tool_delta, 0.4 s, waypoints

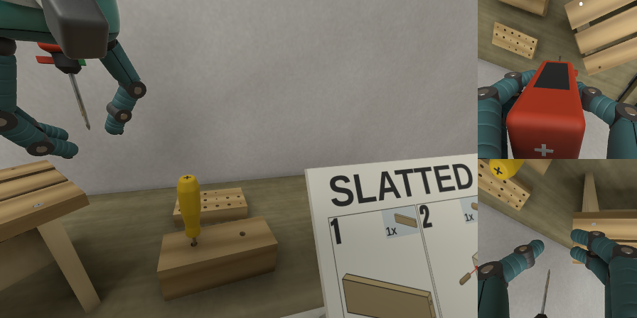R -160 39 179, -31 87 39, -61 14 -78, 30, tips 0 -24 145, 12 23 147, -12 23 147. L -258 -90 289, 6 100 1, -87 6 -49, 35, tips 0 23 143, 12 -28 147, -12 -28 147. Base. Head 0 22. Camera 1070, 0 38 93, 100 0 0

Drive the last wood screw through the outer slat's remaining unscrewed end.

R501500501500500500501t500500500i500500500m500500500 L471388608500501525485t500458474i500541482m500540483
